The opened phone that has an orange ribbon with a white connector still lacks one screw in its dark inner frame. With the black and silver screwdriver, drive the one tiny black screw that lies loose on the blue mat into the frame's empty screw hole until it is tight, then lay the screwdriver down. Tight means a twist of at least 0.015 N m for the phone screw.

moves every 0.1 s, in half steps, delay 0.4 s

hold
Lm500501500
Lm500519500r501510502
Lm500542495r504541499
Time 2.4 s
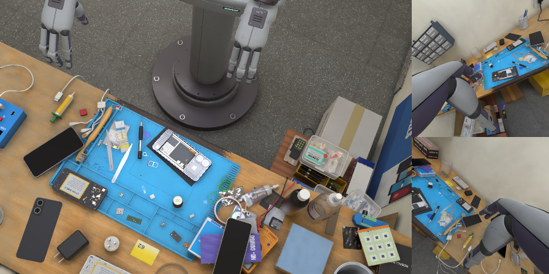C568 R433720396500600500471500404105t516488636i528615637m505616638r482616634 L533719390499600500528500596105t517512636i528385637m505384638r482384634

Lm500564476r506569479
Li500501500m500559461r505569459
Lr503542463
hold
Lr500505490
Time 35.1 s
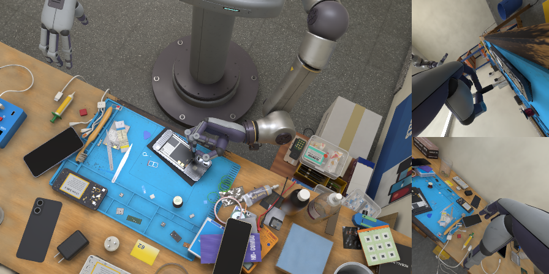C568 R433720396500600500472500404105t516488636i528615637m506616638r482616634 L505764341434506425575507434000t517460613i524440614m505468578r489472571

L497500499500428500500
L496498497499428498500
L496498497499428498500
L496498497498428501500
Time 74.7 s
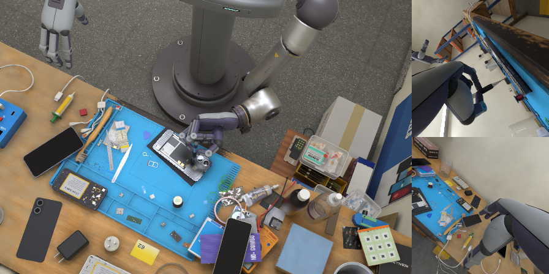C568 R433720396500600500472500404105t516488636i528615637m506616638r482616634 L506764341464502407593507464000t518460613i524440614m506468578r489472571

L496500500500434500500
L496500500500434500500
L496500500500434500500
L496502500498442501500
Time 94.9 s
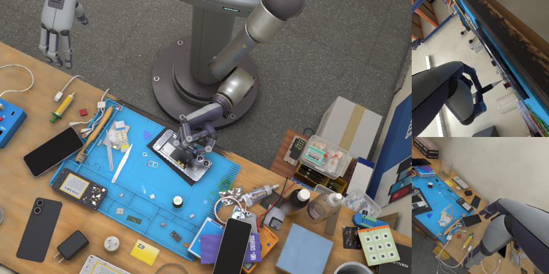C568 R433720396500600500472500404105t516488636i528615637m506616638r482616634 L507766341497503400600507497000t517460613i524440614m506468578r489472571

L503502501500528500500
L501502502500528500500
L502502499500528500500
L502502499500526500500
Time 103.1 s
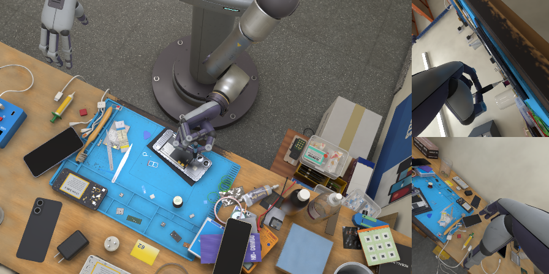C568 R433720396500600500472500404105t516488636i528615637m506616638r482616634 L508766341505502400600507505000t517460613i524440614m506468578r489472571

L503504501500528500500
L502504499500528500500
L502504499500530500500
L501504502500528500500
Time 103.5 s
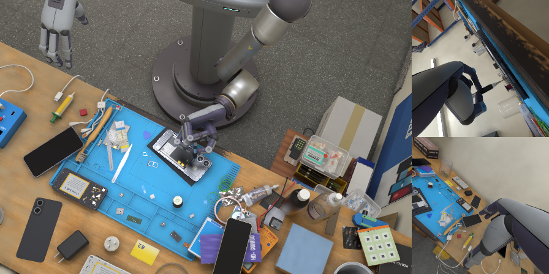C568 R433720396500600500472500404105t516488636i528615637m505616638r482616634 L507766341490503401599507490000t517460613i524440614m505468578r489472571

L501504502500528500500
L500504500500528500500
L502504499500526500500
L502504499500526500500
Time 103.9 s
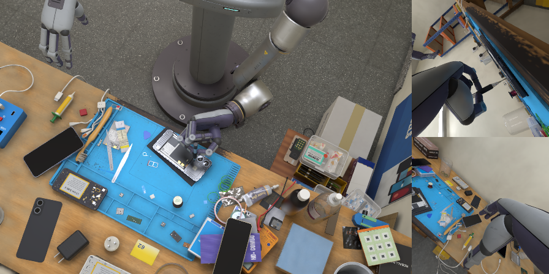C568 R433720396500600500472500404105t516488636i528615637m506616638r482616634 L507766341472502404596507472000t517460613i524440614m506468578r489472571

L502504499500526500500
L500504500500524500500
L501502502500524500500
L503502501500522500500
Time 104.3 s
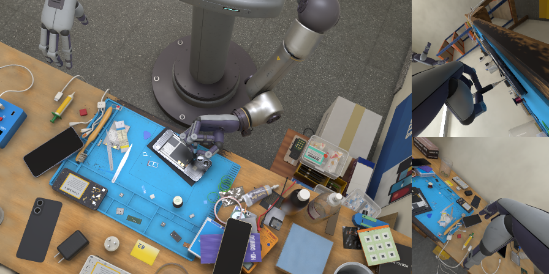C568 R433720396500600500472500404105t516488636i528615637m505616638r482616634 L506766341452502412588507453000t517460613i524440614m506468578r489472571

L502504499500518500500
L500504500
hold
hold
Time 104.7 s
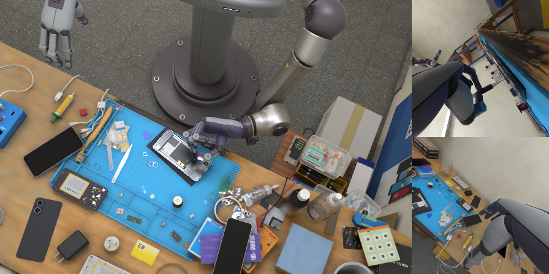C568 R433720396500600500472500404105t516488636i528615637m506616638r482616634 L506766342438502422578507438000t517460613i524440614m506468578r489472571

hold
L500498500
L500494500
L498492501500492500500
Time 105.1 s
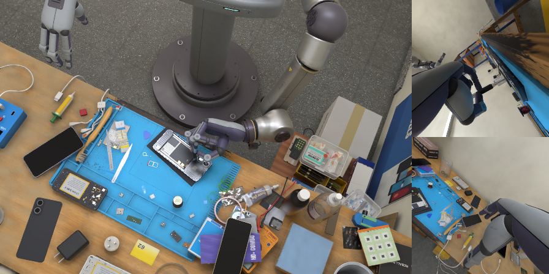C568 R433720396500600500472500404105t516488636i528615637m505616638r482616634 L506766342433502425575507434000t517460613i524440614m506468578r489472571

L498492501500482500500
L498494501500478500500
L500496500500474500500
L498498501500460500500
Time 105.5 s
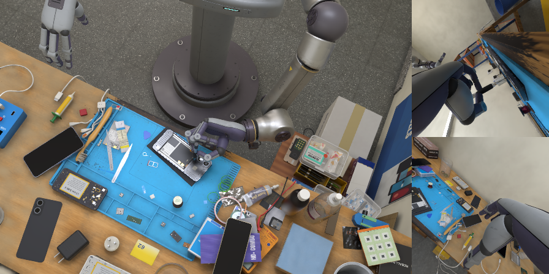C568 R433720396500600500472500404105t516488636i528615637m505616638r482616634 L506766342434502425575507434000t518460613i524440614m505468578r489472571

L496500502500444500500
L496500502500436500500
L498500501500436500500
L498502501502434499500
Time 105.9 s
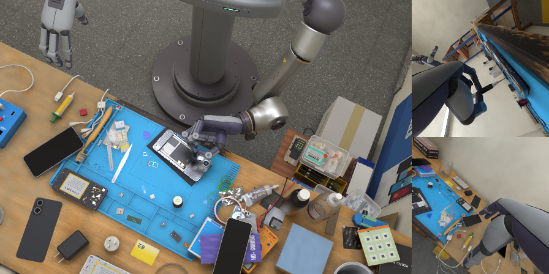C568 R433720396500600500472500404105t516488636i528615637m505616638r482616634 L506764341449502414586507449000t518460613i524440614m506468578r489472571

L497500499502434499500
L496498500499434498500
L496500502500432500500
L496500500498432501500
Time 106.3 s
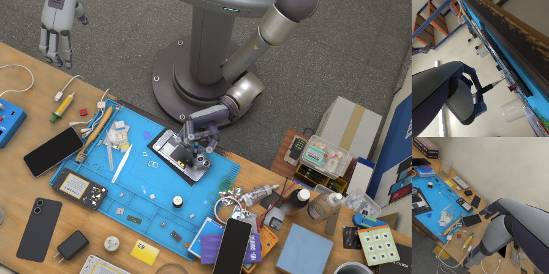C568 R433720396500600500472500404105t516488636i528615637m505616638r482616634 L507764341486502401599508486000t518460613i524440614m506468578r489472571

L496500500500434500500
L496502500501442502500
L496504500501454502500
L496506500500474500500
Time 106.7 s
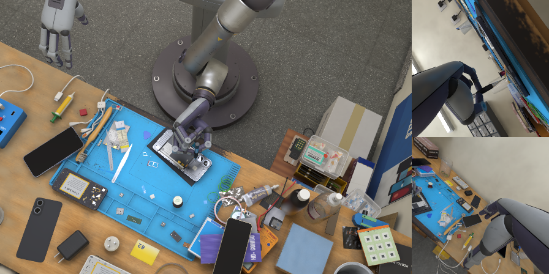C568 R433720396500600500472500404105t516488636i528615637m506616638r482616634 L510765341539502408592507539000t518460613i524440614m506468578r489472571

L498502501500490500500
L500502500
hold
hold
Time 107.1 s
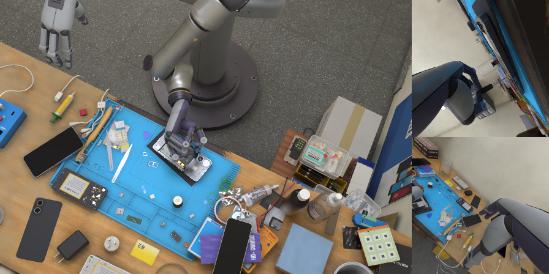C568 R433720396500600500472500404105t516488636i528615637m506616638r482616634 L510765342571503429570507571000t518460613i524440614m505468578r489472571

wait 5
L500502500
L500504500
L500506500
L499506498
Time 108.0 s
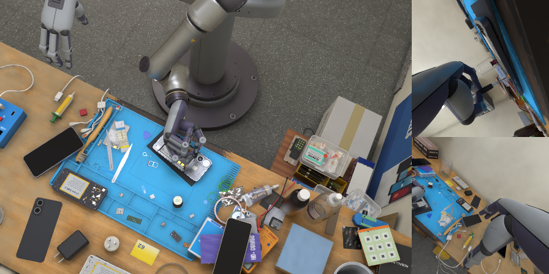C568 R433720396500600500472500404105t516488636i528615637m506616638r482616634 L510766342572503431569507572000t518460613i524440614m506468578r489472571

hold
L500504500500500500500
Li500507497
hold
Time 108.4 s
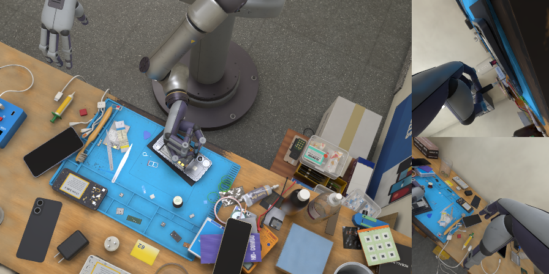C568 R433720396500600500472500404105t516488636i528615637m506616638r482616634 L510766342572503431569507572000t518460613i524440614m506468578r489472571

hold
L501502502
hold
L501500502
hold
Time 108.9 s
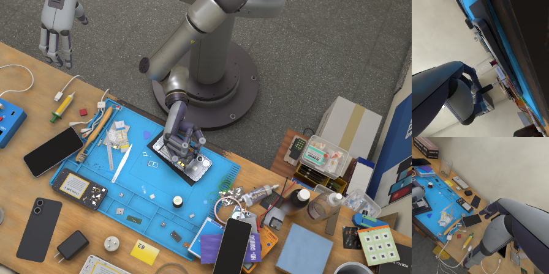C568 R433720396500600500472500404105t516488636i528615637m505616638r482616634 L510766342572503431569508572000t517460613i524440614m505468578r489472571

hold
hold
hold
L499500498
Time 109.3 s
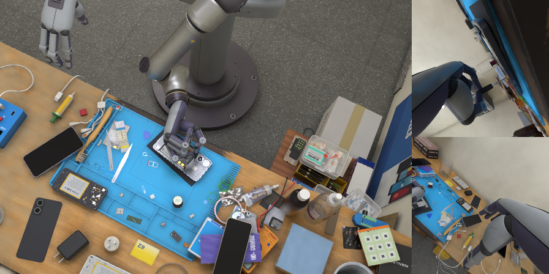C568 R433720396500600500472500404105t516488636i528615637m506616638r482616634 L510766342572503431569508572000t518460613i524440614m505468578r489472571

L497498499
hold
L500500500
hold
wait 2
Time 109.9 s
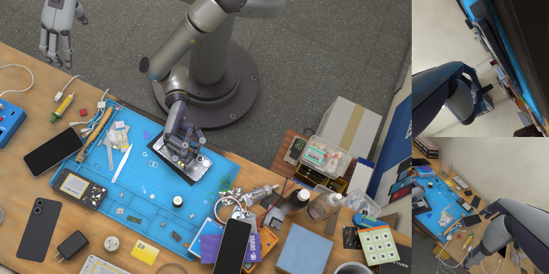C568 R433720396500600500472500404105t516488636i528615637m505616638r482616634 L510766342572503431569508572000t518460613i524440614m505468578r489472571

hold
L500502500
L500504500
hold
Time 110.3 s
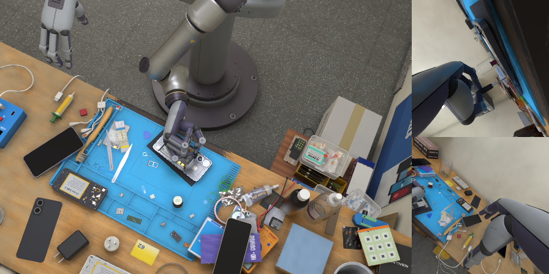C568 R433720396500600500472500404105t516488636i528615637m505616638r482616634 L510766342572503431569508572000t518460613i524439614m505468578r489472571

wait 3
L501504502500506500500
L501504502500512500500
L503504501499520498500
L503504501499526498500
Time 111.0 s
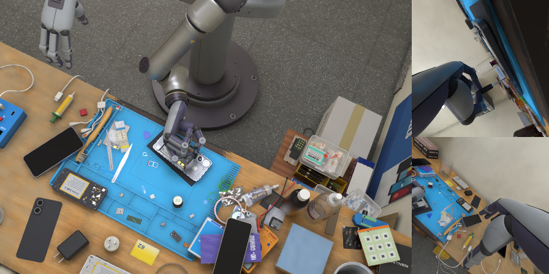C568 R433720396500600500472500404105t516488636i528615637m505616638r482616634 L510766342572503431569508572000t517460613i524439614m506468578r489472571

L501504502500528500500
L500504500500528500500
L503504501502528499500
L503504501502528499500
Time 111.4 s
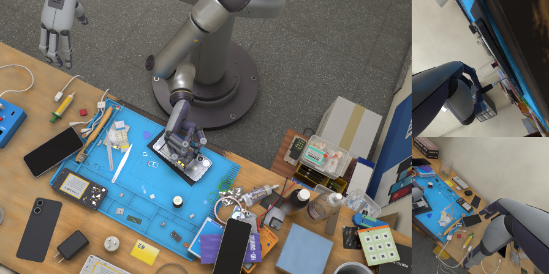C568 R433720396500600500472500404105t516488636i528615637m505616638r482616634 L510766342564502423576508564000t517460613i524439615m505468578r489472571

L503504501500528500500
L501504502500528500500
L503504501500528500500
L503504501500530500500
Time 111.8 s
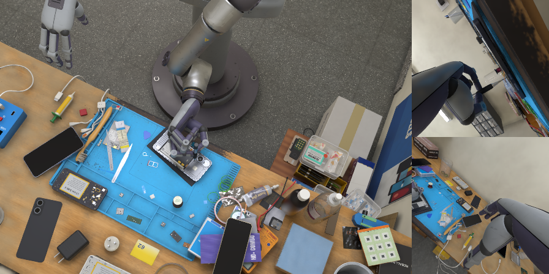C568 R433720396500600500472500404105t516488636i528615637m505616638r482616634 L509766342547502412588508547000t517460613i524439615m505468578r489472571

L503504501500530500500
L501504502499528498500i500508495
L501504502500524500500
L501504502500522500500
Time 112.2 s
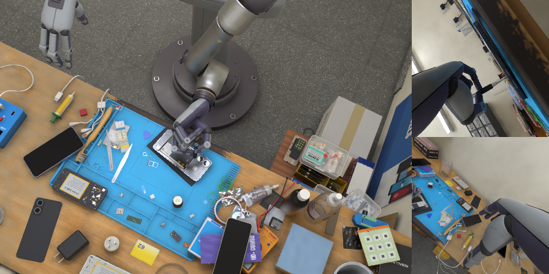C568 R433720396500600500472500404105t516488636i528615637m506616638r482616634 L509766341528502404596508529000t517460613i524439615m505468578r489472571

L500504500
hold
hold
hold
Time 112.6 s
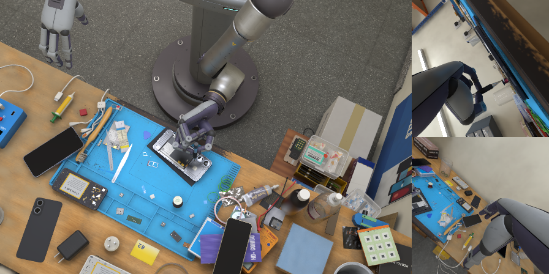C568 R433720396500600500472500404105t516488636i528615637m505616638r482616634 L508766341510502401599508510000t517460613i524439615m505468578r489472571

L500504500500508500500
L500504500500514500500
L503504501502520499500
L501504502502526499500
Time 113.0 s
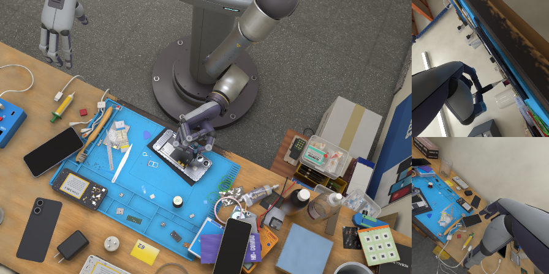C568 R433720396500600500472500404105t516488636i528615637m505616638r482616634 L508766341506502400599508507000t517460613i524439615m506468578r489472571

L502504499500528500500
L502504499500530500500
L503502501500530500500
L503502501500528500500
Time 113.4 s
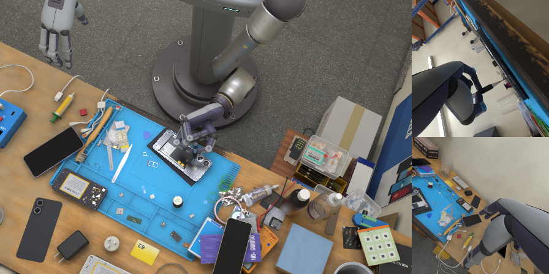C568 R433720396500600500472500404105t516488636i528615637m506616638r482616634 L508766341495502400600507496000t517460613i524439615m506468578r489472571

L500504500500528500500
L500504500500528500500
L502502499500528500500
L502502499500526500500
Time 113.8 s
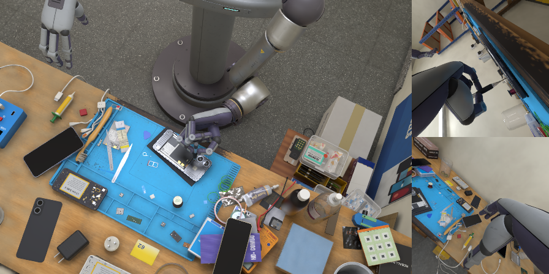C568 R433720396500600500472500404105t516488636i528615637m505616638r482616634 L507766341475502403597507475000t517460613i524439615m506468578r489472571

L501504502500526500500
L501504502500526500500
L502502499500524500500
L502502499500524500500
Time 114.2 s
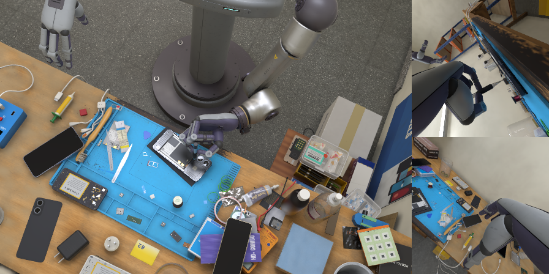C568 R433720396500600500472500404105t516488636i528615637m506616638r482616634 L507766341457502410590507457000t517460613i524439615m505468578r489472571

L500502500500522500500
L500504500500518500500
hold
hold
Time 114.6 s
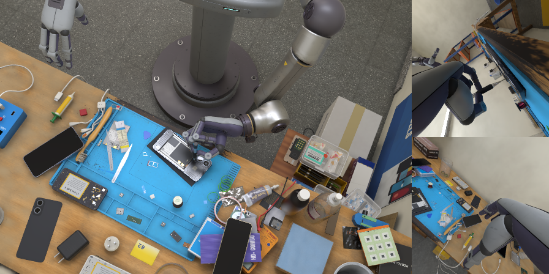C568 R433720396500600500472500404105t516488636i528615637m505616638r482616634 L506766342441502419581507442000t517460613i524439615m505468578r489472571

hold
hold
L500498500
L498492501
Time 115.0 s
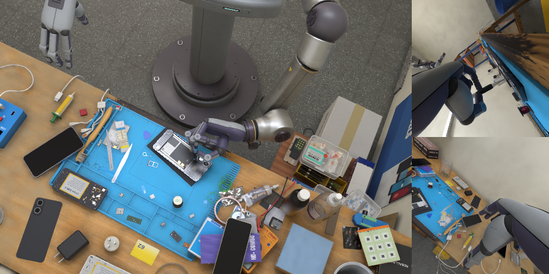C568 R433720396500600500472500404105t516488636i528615637m505616638r482616634 L506766342433502425575507434000t517460613i524439615m506468578r489472571

L498490501500492500500
L498492501498482501500
L498496501498478501500
L497498499500474500500
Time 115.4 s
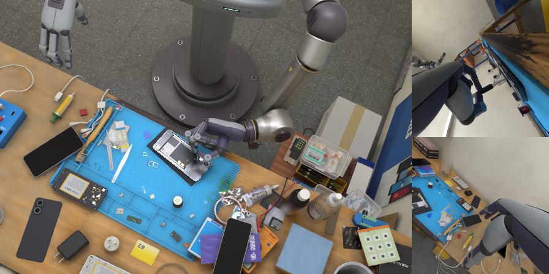C568 R433720396500600500472500404105t516488636i528615637m506616638r482616634 L506766342433502425575507434000t518460613i524439615m506468578r489472571

L496496500500460500500
L496498500500444500500
L498500501500436500500
L500502500500436500500
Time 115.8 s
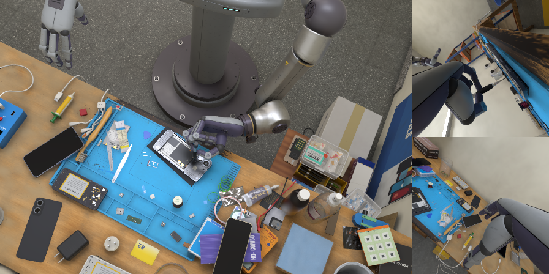C568 R433720396500600500472500404105t516488636i528615637m505616638r482616634 L506765341444502417582507444000t518460613i524439614m506468578r489472571

L498502501502434499500
L496500502502434499500
L496498502500432500500
L496500500500432500500
